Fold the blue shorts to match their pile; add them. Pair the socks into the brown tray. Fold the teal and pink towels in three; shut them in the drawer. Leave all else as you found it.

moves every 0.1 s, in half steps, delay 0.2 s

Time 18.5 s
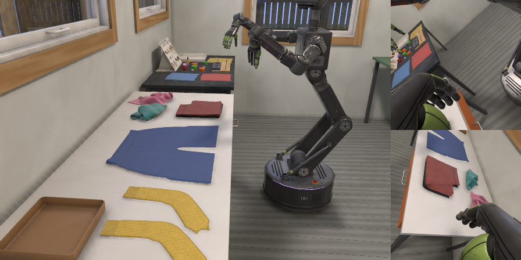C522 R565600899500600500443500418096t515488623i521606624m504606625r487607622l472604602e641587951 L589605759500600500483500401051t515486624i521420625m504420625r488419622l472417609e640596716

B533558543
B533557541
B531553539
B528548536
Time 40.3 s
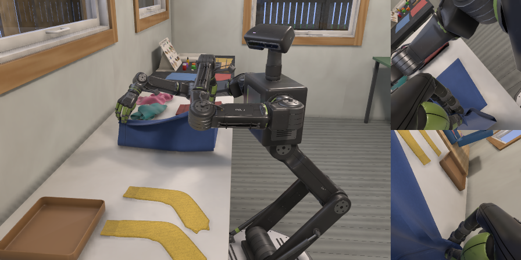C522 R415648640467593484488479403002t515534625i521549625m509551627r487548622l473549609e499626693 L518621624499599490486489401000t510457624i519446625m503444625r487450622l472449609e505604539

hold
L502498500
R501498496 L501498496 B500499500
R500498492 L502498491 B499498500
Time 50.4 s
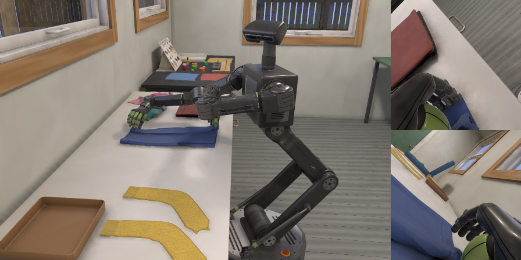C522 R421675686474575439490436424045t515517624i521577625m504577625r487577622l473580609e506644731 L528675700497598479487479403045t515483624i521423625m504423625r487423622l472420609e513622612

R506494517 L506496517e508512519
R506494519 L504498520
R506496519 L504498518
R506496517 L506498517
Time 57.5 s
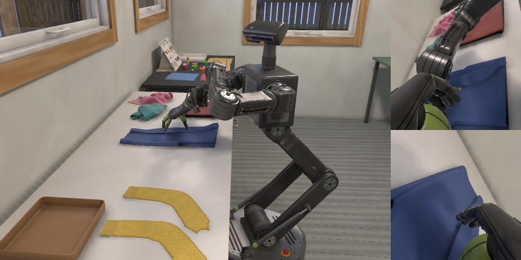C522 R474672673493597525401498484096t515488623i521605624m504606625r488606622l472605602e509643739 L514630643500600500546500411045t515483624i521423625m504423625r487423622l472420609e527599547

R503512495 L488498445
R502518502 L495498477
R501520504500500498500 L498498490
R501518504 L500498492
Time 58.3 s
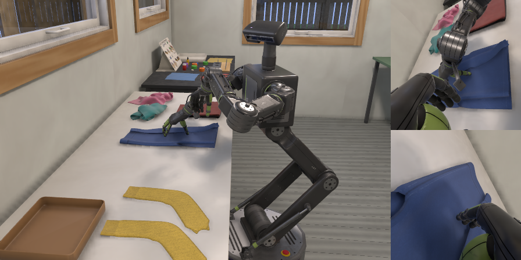C522 R475678672494597525401499484096t515488623i521605624m504606625r488606622l472605602e511646739 L509630624500600500546500411045t515483624i521423625m504423625r487423622l472420609e540604533

R500498527
R500496527
R498496527
R498498527
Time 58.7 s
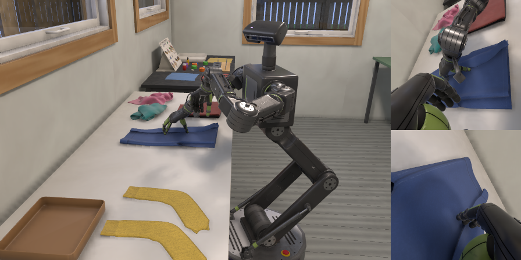C522 R474678678494597525401499484096t515488623i521605624m504606625r488606622l472605602e514645745 L509630625500600500546500411045t515483624i521423625m504423625r487423622l472420609e540603534

R499498525
R500498527
R500498527e514482526
R499498525500500502500
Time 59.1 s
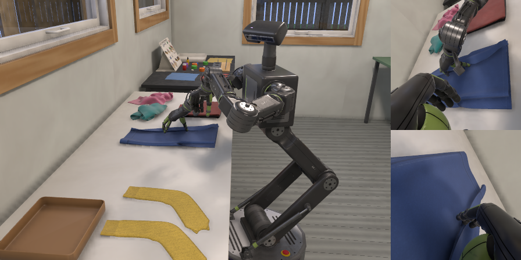C522 R473678684495597525401499484096t515488623i521605624m504606625r488606622l472605602e517643750 L509630625500600500546500411045t515483624i521423625m504423625r487423622l472420609e540603534

R499496515
hold
hold
hold
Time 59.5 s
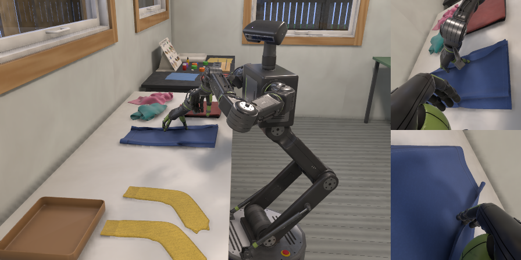C522 R473678689494597525401498484096t515488623i521605624m504606625r488606622l472605602e519640755 L509630625500600500546500411045t515483624i521423625m504423625r487423622l472420609e540603534

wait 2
L500498502
hold
L500498502
hold
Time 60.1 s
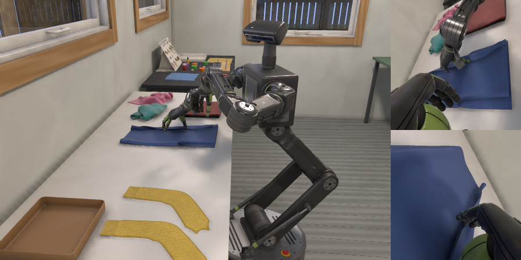C522 R473678689494597525401498484096t515488623i521605624m504606625r488606622l472605602e519640755 L509630625500600500546500411045t515483624i521423625m504423625r487423622l472420609e540603534

hold
R501498512
R502498526
R503498530
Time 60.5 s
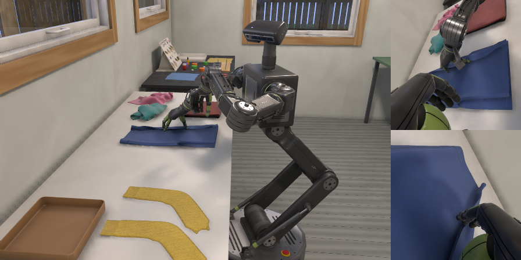C522 R473678689494597525401498484096t515488623i521605624m504606625r488606622l472605602e519640755 L509630625500600500546500411045t515483624i521423625m504423625r487423622l472420609e539603534

R503498530
R503500530
R503498530
R502498528
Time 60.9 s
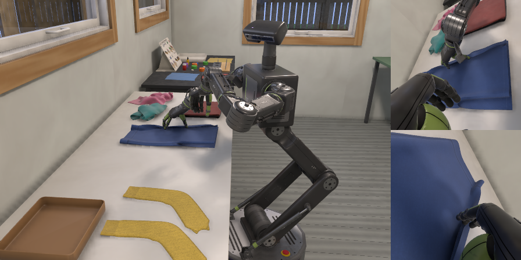C522 R473678695494597525401498484096t515488623i521605624m504606625r488606622l472605602e523637760 L509630625500600500546500411045t515483624i521423625m504423625r487423622l472420609e540603534

R500498529
R501498531
R503498530
R503498530500498500500
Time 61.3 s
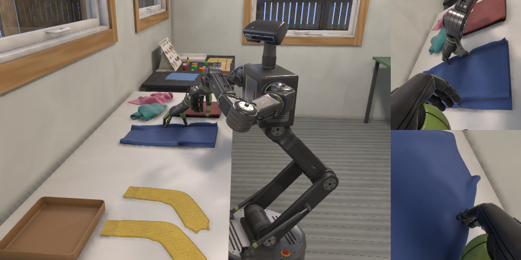C522 R473678702494597525401498484096t515488623i521605624m504606625r488606622l472605602e528633765 L509630625500600500546500411045t515483624i521423625m504423625r487423622l472420609e540603534

R501498531
R500498529
R502498528
R503496530
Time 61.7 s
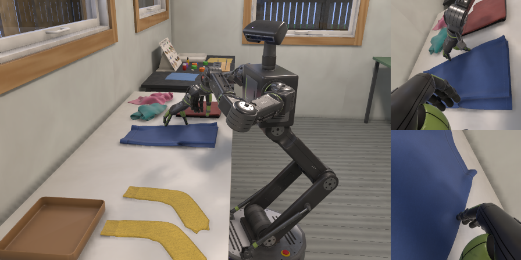C522 R473678709494597525401498483096t515488623i521605624m504606625r488606622l472605602e533629770 L509630625500600500546500411045t515483624i521423625m504423625r487423622l472420609e540603534

R502494528
R503480524 L504498499
R504466518
R506458515
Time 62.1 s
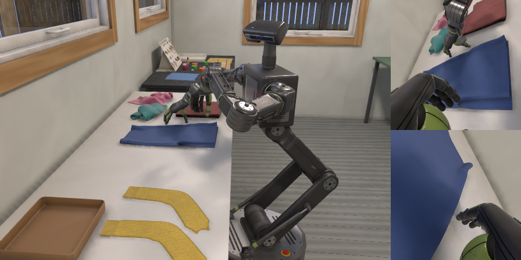C522 R473677715494597525401498483096t515488623i521605624m504606625r488606622l472605602e538624774 L509630625500600500546500411045t515483624i521423625m504423625r487423622l472420609e540603534

R505460513
R502474508
hold
R502496500
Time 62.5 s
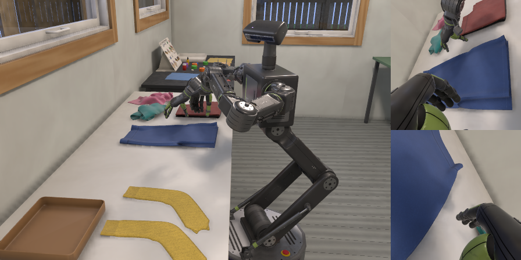C522 R473669719494597525401498483096t515488623i521605624m504606625r488606622l472605602e541619776 L509630625500600500546500411045t515483624i521423625m504423625r487423622l472420609e540603534

hold
Rt500510501i500495501m500494500r500494500l500496502 L503504503
R504496499496502501500t500516501i500488501m500488500r500488500l500491505 L505526523500490502500
R506494499492502500500t500515501i500489500m500488500r500488500 L506552544498482502500
R506492499489502498500t500512500i500492499m500488500r500488500l500494503 L506564554498478502500
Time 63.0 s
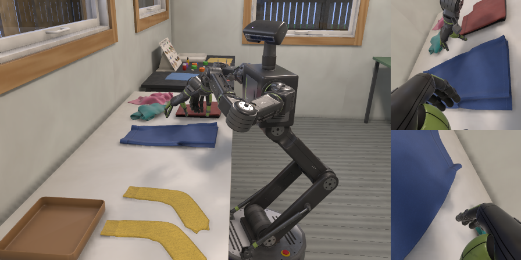C522 R473669719494597525401498483093t515494624i521601626m504602625r488602622l472602604e541618777 L509631626500600500547500412045t515483624i521423625m504423625r487423622l472420609e539603534

R506492499489502496500t500506500i500491499m500489500r500490500l501490503 L507564558498478502500
R507492496489502496500t500504500i500495500m500495500r500495500 L509562555498478502500
R507492496489502498500i500495500m500496500r500497500l500496501 L508564554499476504500e453526562
R507492496489502498500t500506500i500499500m500499500l500499500 L508564554499476504500
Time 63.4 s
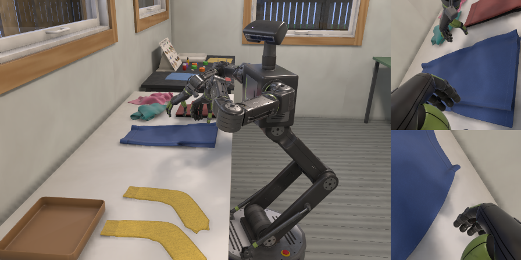C522 R474668718496598517401499485064t515508624i521587625m504586625r488587622l473590609e543616778 L510645638499600498561499421045t515483624i521423625m504423625r487423622l472420609e531607542

R507492496489502498500t499500500l500499500 L508564554498478502500
R505490497489502498500t500499500i500499500m500499500 L506562554498478502500
R505492497489500498500 L506562552499478504500
R506494499494500499500 L506554537
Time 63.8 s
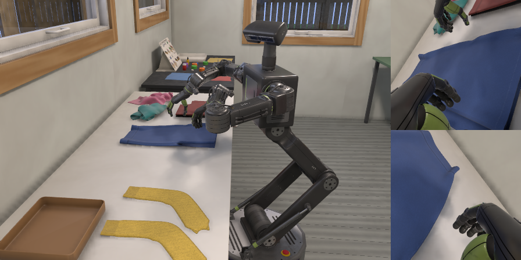C522 R476667718498600509401499487059t515511624i521585625m504585625r488586622l473587609e546614779 L511660650498600497574499433045t515483624i521423625m504423625r487423622l472420609e520615557

R504498499 L507544521500496502500
L507540513
L507538511
L505526505
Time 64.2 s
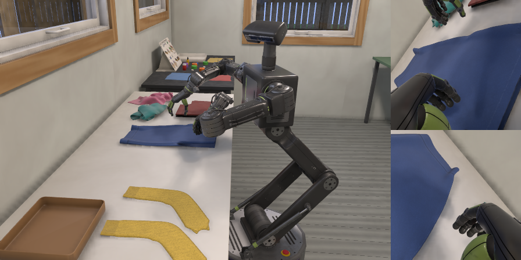C522 R476666717499600505401499487060t515509624i520584625m504584625r488585622l473587609e547612780 L511671658497600496579500439045t515483624i521423625m504423625r487423622l472420609e517624569

L504512499
L501506496
L501506494
L500504490
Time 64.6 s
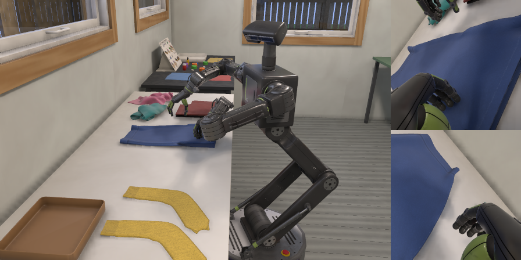C522 R476666717499600505401499487060t515509624i520584625m504584625r488585622l473587609e547612780 L512677659496600496579501439045t515483624i521423625m504423625r487423622l472420609e517628570

L499500486e503492487
L500498484
L500498482
L500500482
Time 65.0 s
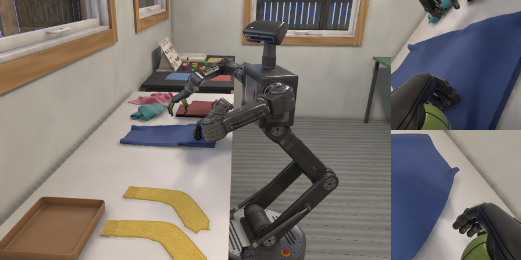C522 R476666717499600505401499487060t515509624i520584625m504584625r488585622l473587609e547612780 L511677657496600496579501439045t515483624i521423625m504423625r487423622l472420609e518628568

L498498482
L498498484t499500500
L500496484
L501488487
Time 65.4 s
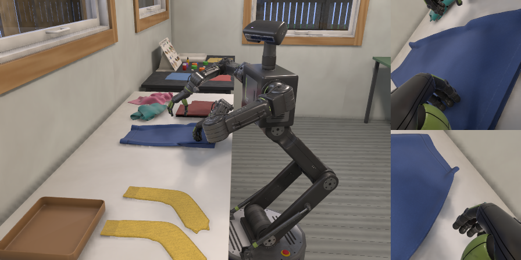C522 R476666717499600505401499487060t515509624i520584625m504584625r488585622l473587609e547611780 L511678654496600496579501439045t515483624i521423625m504423625r487423622l472420609e519628564

L501480494t499501500
L502476498t500501500
L502476498
L502476498
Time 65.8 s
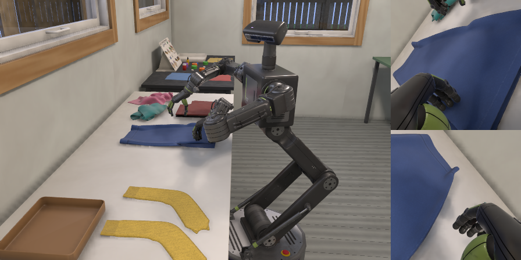C522 R476666717499600505401499487060t515509624i520584625m504584625r488585622l473587609e547611780 L511675652496600496579501439045t515483624i521423625m504423625r487423622l472420609e520626562

L502478498
L502484498
hold
hold
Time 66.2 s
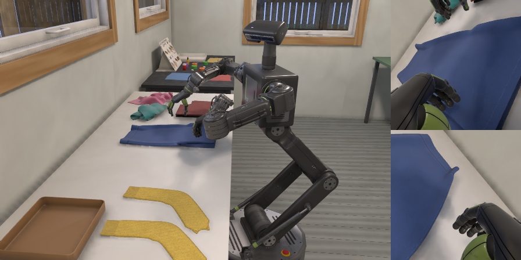C522 R476666717499600505401499487060t515509624i520584625m504584625r488585622l473587609e547611780 L511670651496600496579501439045t515484624i521423625m504423625r487423622l472420609e519623562

hold
hold
hold
L502500498
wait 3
R504502483 L465500498500492500500t500507500i500493500m500493500r500492500l501493500e496488501
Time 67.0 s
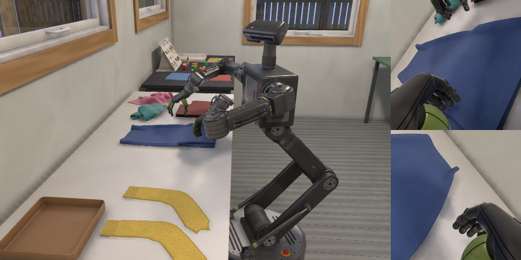C522 R476666717499600505401499487060t515509624i520584625m504584625r488585622l473587609e547611780 L511670651496600496579500439045t515484624i521423625m504423625r487423622l472420609e519623562

R507506468500502500500 L425500496500484500500
R506510464 L409500496500482500500i500494500
R506510464 L411500498500482500500l500499500
R508510463 L414500499500482500500
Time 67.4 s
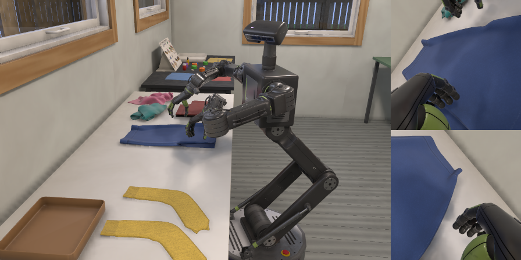C522 R477668713499600505401499488060t515509624i520584625m504584625r488585622l473587609e545614779 L500671651497600496584500445057t515489624i521417626m504417625r487416622l473414609e519621562

R508508463500502498500 L414500499500480502500
R506508464e469526482 L413502497500480502500e489494525
R507508466 L420500498500484502500
R505504478 L452498497500490502500
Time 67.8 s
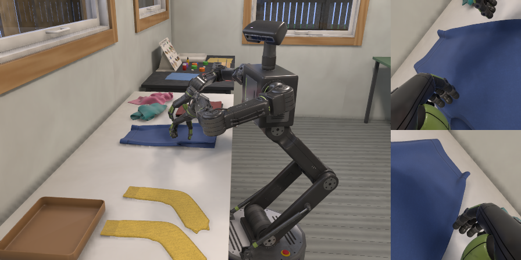C522 R478670705500600505401500489060t515509624i520584625m504584625r488585622l473587609e539621775 L480671651498600495591499458059t515490624i521416626m504416625r487415622l473413609e517621566

R504500491 L487498497
hold
hold
L502498500
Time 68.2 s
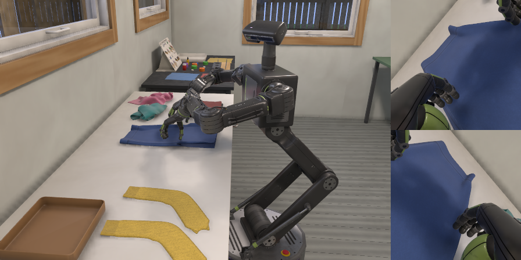C522 R478671702500600505401500489060t515509624i520584625m504584625r488585622l473587609e535624773 L471671650498600495593500463060t515490624i521416626m504416625r487415622l473413609e516620569

hold
hold
R502502500 L502502500
R502508500 L504506499
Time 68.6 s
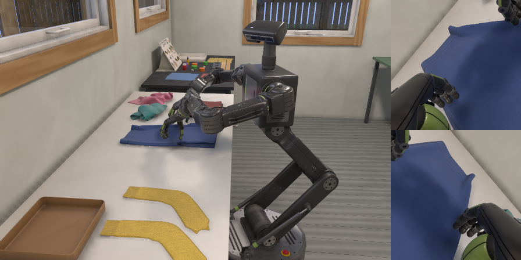C522 R478671702500600505401500489060t515509624i520584625m504584625r488585622l473587609e535624773 L471671650498600495593500463060t515490624i521416626m504416625r487415622l473413609e516621569

R502510500 L503510497
R502510498 L502510498
R502508498 L502508498
R502508498 L502508500
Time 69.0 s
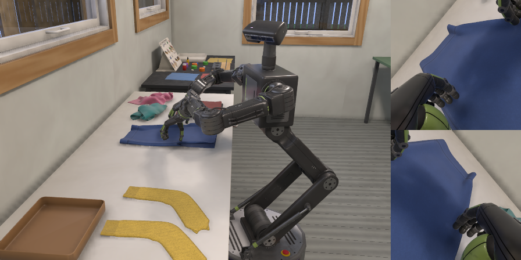C522 R478673702500600505401500489060t515509624i520584625m504584625r488585622l473587609e535625773 L472673650498600495593500463060t515490624i521416626m504416625r487415622l473413609e516622569

R502508498 L502508500
R502510500 L502510500
R502510500 L502510500
R502508500 L502508500
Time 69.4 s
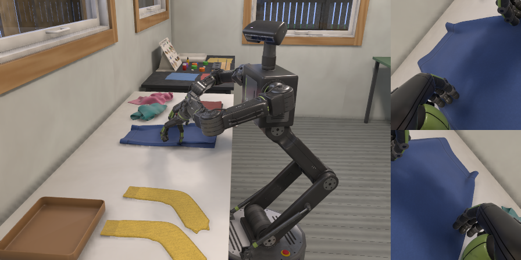C522 R478676702500600505401500489060t515509624i520584625m504584625r488585622l473587609e535626772 L471676650498600495593500463060t515490624i521416626m504416625r487415622l473413609e516623569

R502506498 L502506498
R502506498 L502508498
R502508500 L502508498
R502498500 L502498500
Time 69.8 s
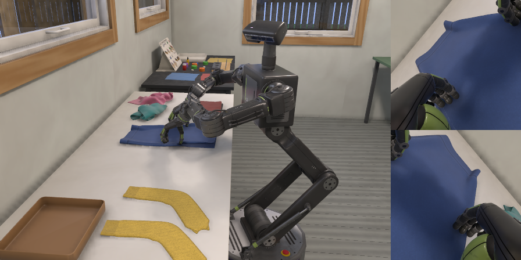C522 R478678702500600505401500489060t515509624i520584625m504584625r488585622l473587609e536627772 L471678650498600495593500463060t515490624i521416626m504416625r487415622l473413609e516624569

hold
Lm500499500
hold
hold
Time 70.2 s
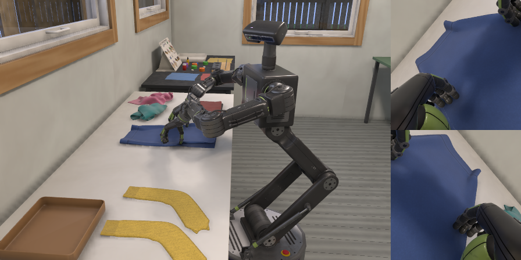C522 R478678702500600505401500489060t515509624i520584625m504584625r488585622l473587609e536627772 L471678650498600495593500463059t515491624i521416625m504416625r487415622l473413609e517625569

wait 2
L502500498
R502502500 L502502498m500499501
R502506500 L503504497
R502506500 L503504497
R502506498 L502506498
R502506500
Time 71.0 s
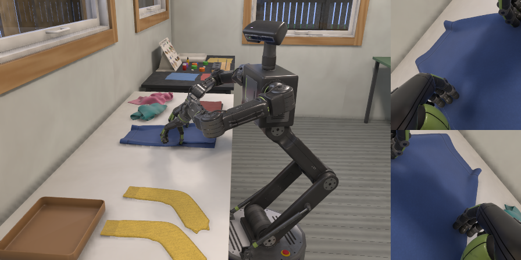C522 R478679702500600505401500489060t515509624i520584625m504584625r488585622l473587609e536627772 L471678650498600496593501463060t515491624i521415625m504416626r487415622l473413609e517625569

R502506500i501500500r499500500 L502506498498500498500
Rm499500500
Lm499499500
hold
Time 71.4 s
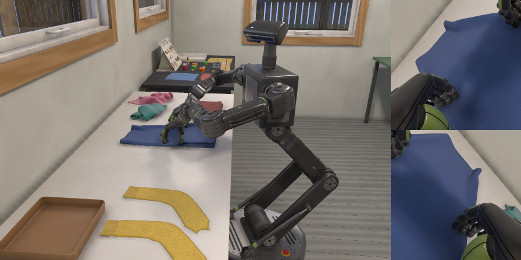C522 R478680702499600505401500489060t515509624i521584625m504584625r487585622l473587609e536627772 L471678650497600495593501463060t515491624i521416625m504416626r487415622l473413609e517625569

Rm500501500
Lm500499500
Rt500501500i500499500m500499500r500499500l500499500 Lt500498500i500501500m500501500r500501500l500502500
Rt500505500i500495500m500495500r500495500l500495500 L502508498t500495500i500505500m500505500r500505500l500505500
Rl500495500 Ll500505500
Rt500505500i500495500m500495500r500495500l500495500 Lt500495500i500505500m500505500r500505500l500505500
Rt500505500i500495500m500495500r500495500l500495500 Lt500496500i500505500m500505500r500505500l500505500
Rt500505500i500495500m500495500r500495500l500495500 Lt500496500i500505500m500505500r500505500l500505500
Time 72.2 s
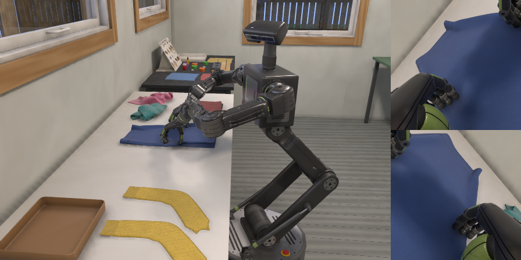C522 R478680702499600505401500489056t515510624i521582625m504581625r487581622l473582609e536627772 L471678651497600495593501463054t515487624i521417625m504419625r487419622l473418609e517625570

Rt500501500i500495500m500495500r500495500l500495500 Lt500496500i500505500m500505500r500506500l500505500
Ri500495500m500495500r500495500l500495500 Lt500496500i500505500m500505500r500506500l500505500
R502504500i500495500m500495500r500495500l500495500 Lt500496500i500505500m500505500r500506500l500505500
Ri500495500m500495500r501495500l500495500 Lt500496500i501500500m500505500r500506500l500505500
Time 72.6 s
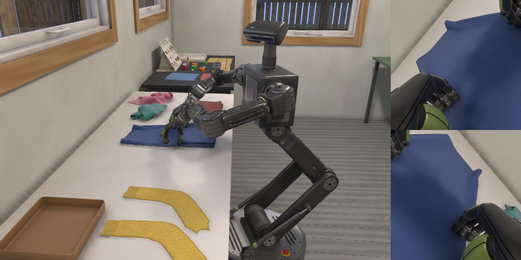C522 R478680702499600505401500489051t515511624i521578625m504575625r487576622l473576609e536627772 L471678651497600495593501463047t515484624i521420625m504423625r487425622l473424609e517625570

R502506500i500495500m500495500r501495500l500495500 Lt500501500i500499500m500506500r500506500l500505500
Rt500501500i500495500m500495500r500495500l500495500 Lm500506500r500506500l500505500
R504506501502500500500i500494500m500495500r500495500l500495500 Lm500506499r500506500l500505500
Ri500494500m500495500r500495500l500495500 Lt501491499i500504500m500503499r500496500l500496500
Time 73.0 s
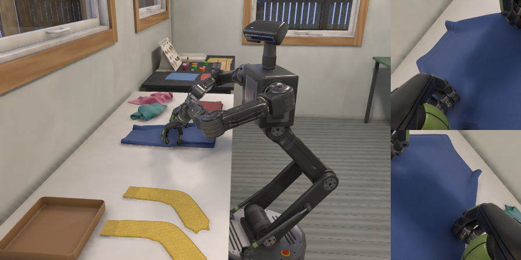C522 R478680702499600505401500489047t515510624i521574626m504569625r488570622l472569609e536627772 L471678651497600495593501463042t515481625i521422625m504427626r487433622l472431609e517625570

Ri500494500m500494500r500495500l500495500 Lt502477495i500511499m501506498
Ri500493499m500494499r500495500l500495500 Lt503465489i500518497m501510497l500496500
Ri500492499m500494499r500495500l500495500 Lt503468488i499520496m500511497r500500499l500501500
Rm500494499r500495500l500495500 Li499516496m500510497r500504500l500504500
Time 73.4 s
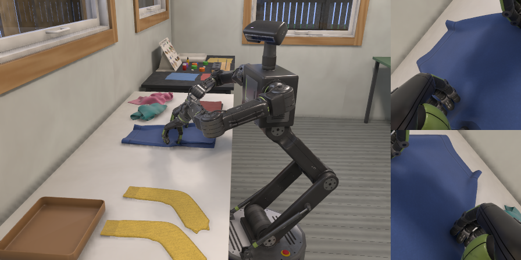C522 R478680702499600505401499488042t515510624i521570626m504564626r488563622l472563609e536627772 L471678651497600495593501463031t515473623i521424625m504430625r487433622l472430609e517625570

Ri499495500m500495500r500495500l500495500 L503506495t501489496i500513497m500509498r500506500l500506500
Ri499495500m500496500r500494500l500495500 L503508495t501488495i500513496m500509498r500506500l500506500
Ri500495500m500495500r500494500l500495500 Li500514496m500509498l500505500
Ri500494500m500495500r500494500l501495500 Lt502486493i499515495m500510497r500504500l500504500
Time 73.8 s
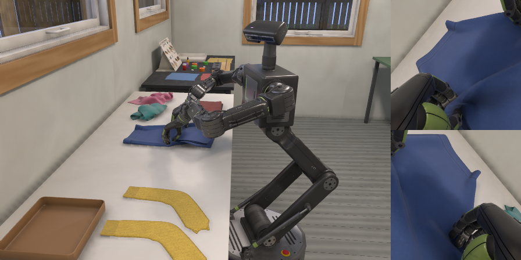C522 R478680702499600505401499488036t515510624i521564626m504557625r488557622l472556609e536627772 L471679651497600495593501463000t517452617i521436623m504438623r487435622l472433609e517625570

Ri500493500m500494500r500494500l501496500 Lm501510497
R504506501i500493499m500494499 Lt502485492m501510496
R504506501i500491499m500494499 Li500516495m501511496r500502500l500501500
Ri499492499 L505508495t502484492
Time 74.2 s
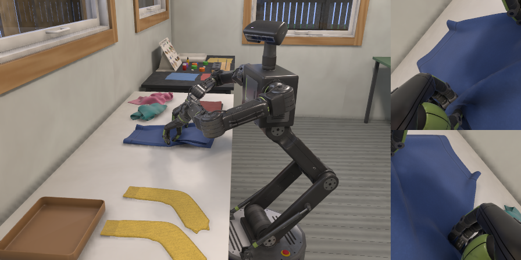C522 R478679702499600505401499488031t515510624i521559626m504552626r487550622l472550609e536627772 L471679651497600495593501463000t517452618i520436624m504440625r487440622l472439609e517625570

Ri499493499 Ll500501500
Rt500511500i499496499 L503508495i499517495m500511496r500502500l501502500
Rt501526497i499490496m501495498 Lt502483492
Rt503539491i498483492m501492496 Li499517494m500512495
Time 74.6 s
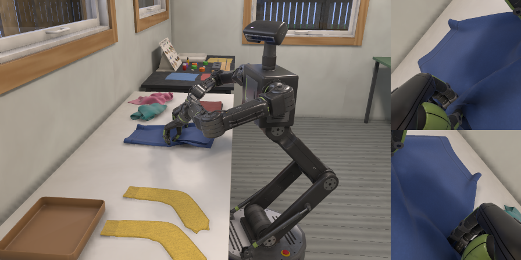C522 R478679702499600505401499488025t515510624i521552626m504548625r488547622l473549609e536627772 L471678651497600495593501463000t517452618i521437624m504440625r487442622l472440609e517625570

Rt504542486i498480490m501490495 L503508495t502481490i499518493m501512495r500502500l500501500
R502506500t504536486i497483491m501492495 Lm501513495l500502500
Li500518493
Rt504535485
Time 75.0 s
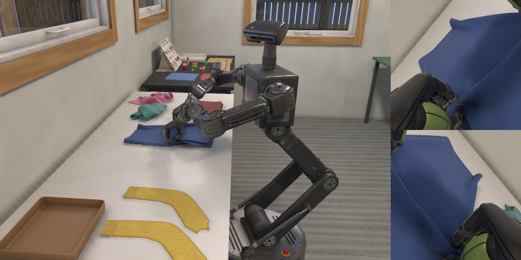C522 R478680702499600505401500489003t516527623i522545624m504545625r488547622l473549609e536627772 L471678651497600495593501463000t517452619i520437625m504440626r487444622l473442609e517625570

hold
Rt504535485 L503508495
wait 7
R502504500
hold
hold
hold
R502506500
hold
hold
Li499519493
hold
Lt502480490
Lm501513494
Lr500501500
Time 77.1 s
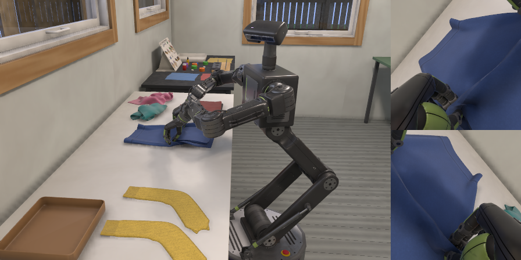C522 R478680702499600505401500489002t516529623i521546624m505546625r487547622l473549609e536627772 L471678651497600495593501463000t517452619i520437625m504440626r487445622l473443609e517625570

Lm501514494l500501500
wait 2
R500498500 L501502494r500501499
R502490500 L503494493
R502486500 L501488496500498498500
R502482498 L502482498t503480489
R502480498 L504480499
